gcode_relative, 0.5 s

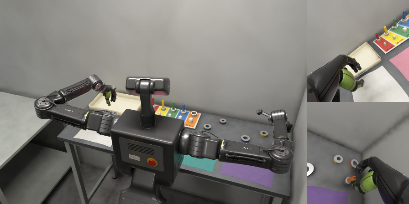R 456 -547 88, 0 -1 -100, 94 -35 0, 29, tips 15 26 124, 24 70 125, 6 71 125, -10 40 65, -21 39 60. L 377 395 162, 0 0 -100, -100 1 0, 29, tips 15 -25 125, 24 -68 125, 6 -69 126, -10 -40 66, -21 -39 60. Base. Camera -885 -416 1172, 76 32 -57, 36 -93 -5

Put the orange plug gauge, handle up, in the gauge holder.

T1 G91 G1 X0.1 Y0.6 Z-27.2 A0.2 B0.0 C0.2 S31.5
T1 M100 (thumb) 0.1 -2.3 0.1
T2 G91 G1 X0.0 Y0.0 Z0.0 A0.0 B0.0 C0.0 S28.9
